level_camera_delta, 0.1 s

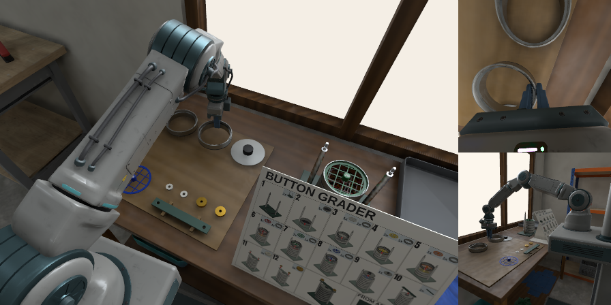R -30 697 694, 0 100 1, 14 -1 99, 8. Base. Camera 753, 1 78 63, 100 -2 0

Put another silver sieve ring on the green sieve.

R524457483500500500492 B500500500
